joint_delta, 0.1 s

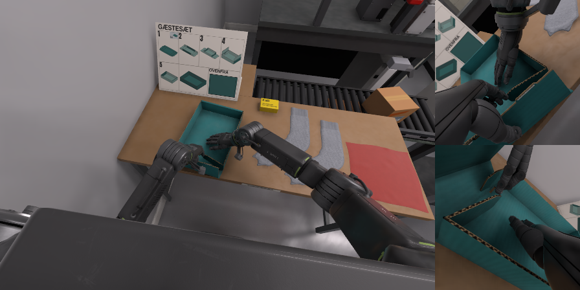R joints 41 13 -68 68 -123 48 154, 495 33 797, -1 -6 -100, 35 93 -6, 25, tips 46 87 62, 22 120 81, 4 130 85, -15 122 81, -33 101 75. L joints -6 14 -20 120 5 -80 13, 395 129 860, -12 3 -99, -97 21 13, 51, tips 12 -21 106, 18 -85 106, 3 -84 105, -10 -86 102, -23 -85 87. Torso joints 819. Base. Head 8 59. Camera 118 10 1473, 51 7 -86, 14 -99 0

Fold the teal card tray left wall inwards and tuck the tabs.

R504494496491501508497497t501500500m504494507r500500500l500500500 L500501501501500505500485t501493499i500500500m500500500r500500500l500500500 B500500500
